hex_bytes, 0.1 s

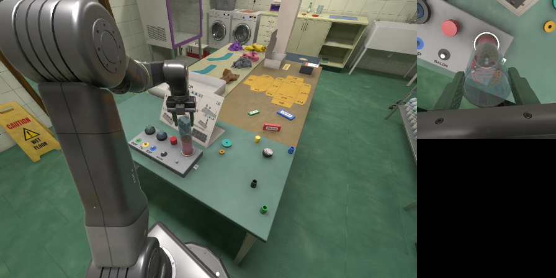R -106 464 559, 0 100 0, 100 0 -2, 57. Base. Head -52 45. Camera 696, 0 71 71, 100 0 0

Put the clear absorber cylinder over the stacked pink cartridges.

7F68088A580080080088B800800800800800
